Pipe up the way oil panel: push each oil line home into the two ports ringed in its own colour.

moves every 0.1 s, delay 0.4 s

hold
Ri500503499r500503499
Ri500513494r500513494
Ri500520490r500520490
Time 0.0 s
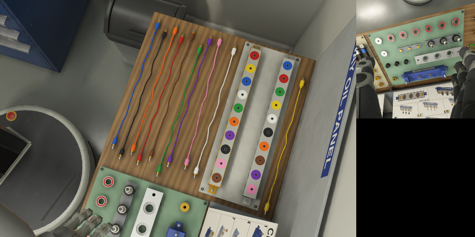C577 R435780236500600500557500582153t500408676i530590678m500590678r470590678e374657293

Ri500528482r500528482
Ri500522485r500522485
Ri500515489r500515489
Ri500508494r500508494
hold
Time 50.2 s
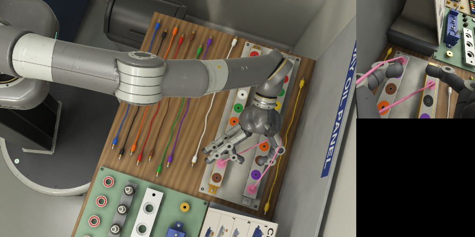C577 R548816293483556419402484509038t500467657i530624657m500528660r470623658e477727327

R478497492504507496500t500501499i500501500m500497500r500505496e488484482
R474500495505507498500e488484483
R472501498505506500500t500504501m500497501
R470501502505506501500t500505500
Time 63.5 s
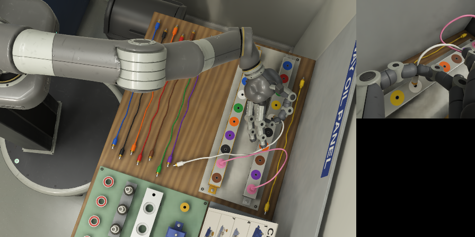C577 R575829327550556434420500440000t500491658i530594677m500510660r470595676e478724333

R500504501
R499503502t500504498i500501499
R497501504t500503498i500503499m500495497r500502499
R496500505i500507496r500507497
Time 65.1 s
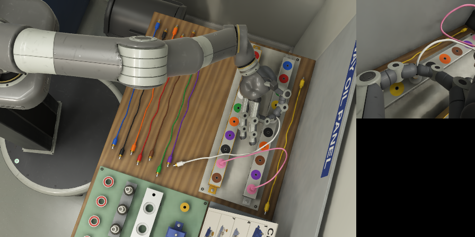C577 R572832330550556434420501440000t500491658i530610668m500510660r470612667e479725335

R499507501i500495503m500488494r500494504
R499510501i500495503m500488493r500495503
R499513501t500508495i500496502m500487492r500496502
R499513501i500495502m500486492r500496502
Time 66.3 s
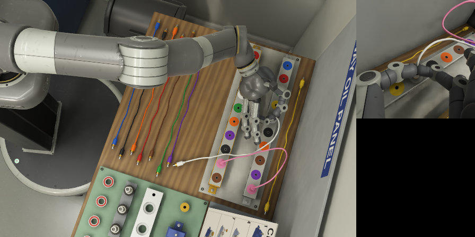C577 R572834330550555434420501440000t500491657i530596675m500510660r470597675e479726336

Rt500493500i500517491m500503499r500524485
Rt500489501i500524485m500507500
Rt500489501m500509501r500515489
Ri500513490m500508502r500510492
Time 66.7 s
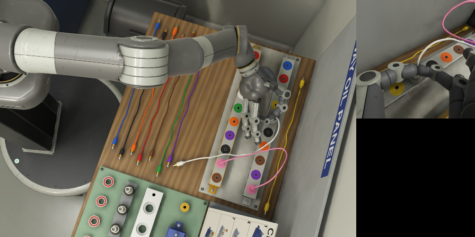C577 R572834330550556434420501440000t500491658i530597675m500510660r470596676e479726336

Rt500497500m500503501
Rr500504497
Rm500499500r500502499
hold
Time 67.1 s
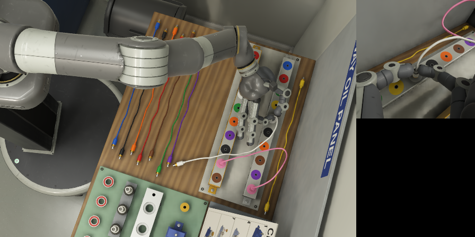C577 R572834330550556434420501440014t500480658i530622660m500518660r470620660e479726336

R499497502
R497491506502500500500e498493496
R498485511505500499500e495486493
R501480515509500498500e493482491
R503476518513500498500
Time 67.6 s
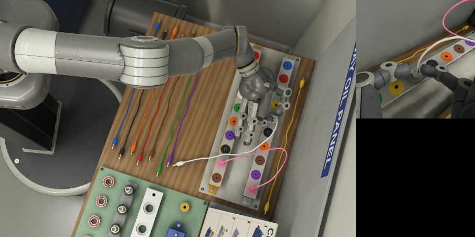C577 R572834330550556434420500440016t500480658i530624658m500518660r470625657e479726336

R503473519516500498500
R502471517517500498500
R502469517517499498500
R503467517516499498500e484478481
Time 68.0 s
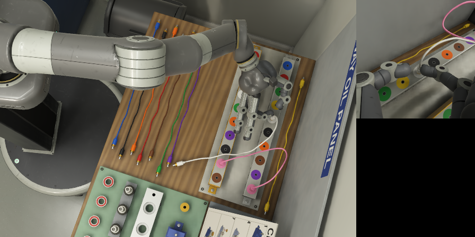C577 R572826337552563442420511441015t500480658i530624658m500518660r470625657e476718332

R503466517514500498500e485481485
R503470515511500498500e488484490
R502477511508500499500e492489493
R501487506505500500500
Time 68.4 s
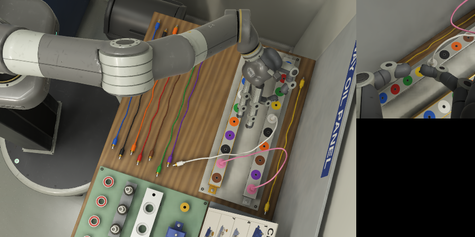C577 R573814345554572457421526444015t500480658i530624658m500518660r470625657e469707324

R501495502
hold
hold
R500500500
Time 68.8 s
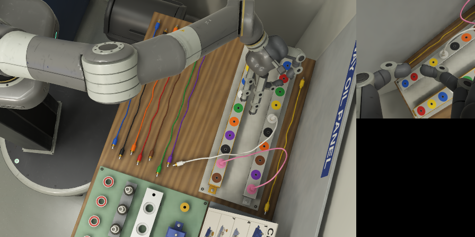C577 R574802351556577469422536450015t500480658i530624658m500518660r470625657e465701321

R498500499500501500500
R494500496502504501500
R489500492504509502500
R485500488506513502500
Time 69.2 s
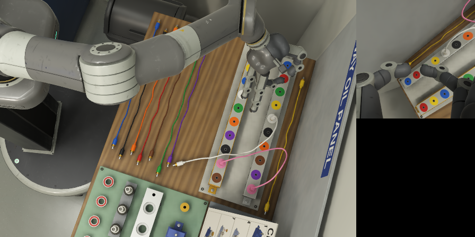C577 R574801351556577469422536450015t500480658i530624658m500518660r470625657e465701321

R483500486506515503500
R481499485507516504500
R481500485507516504500
R481500484507516504500e494496493
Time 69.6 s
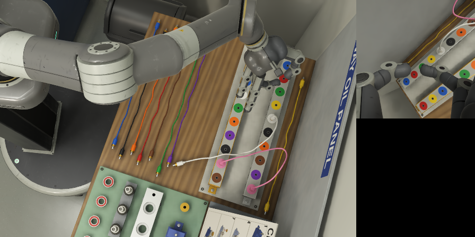C577 R570802348550580467415538462015t500480658i530623658m500518660r470625657e464699321

R481500484507516504500e493496492
R481500484507516504500e493495493
R481500485507516504500e493495493
R481499485507516504500e493496493
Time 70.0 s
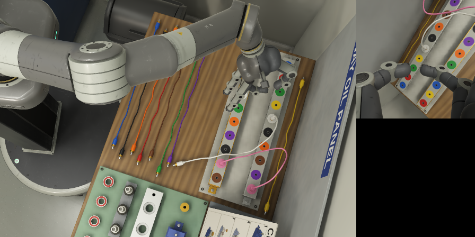C577 R560802340536587465407535492015t500480658i530623658m500518660r470625657e461696319

R481500485507516504500e492496492
R481500484507516504500e492496491
R481500484507516504500e492496491
R481500484507516504500e491497490
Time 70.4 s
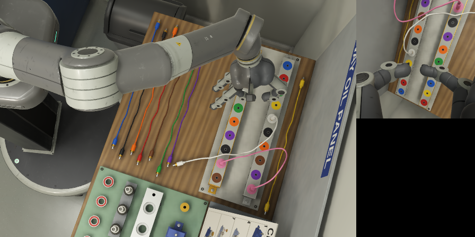C577 R551802334523592468406530519015t500480658i530623658m500518660r470625657e457693315

R481500484507517504500
R481500484507517504500
R481500483507516504500
R480500483507515504500
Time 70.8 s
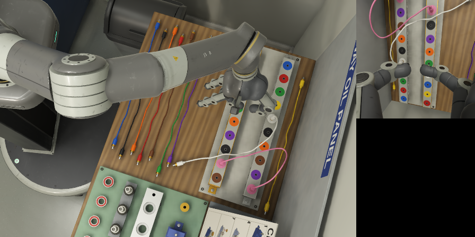C577 R543802328512596474412523541015t500480658i530623658m500518660r470625657e453692311

R480501483508516504500
R480502484508516504500
R480503483507516504500
R479505483507516504500e487504482
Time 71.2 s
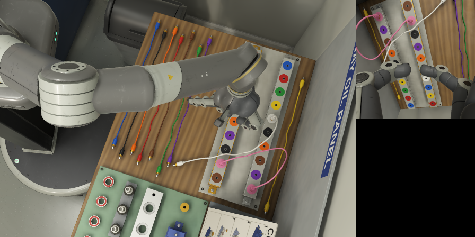C577 R534802321501598483425512564015t500480658i530623658m500518660r470625657e448690307

R478509482507516504500e485511473
R476514480507516503500e483514471
R475521480507515503500e482520468
R474529480507514503500e484523470
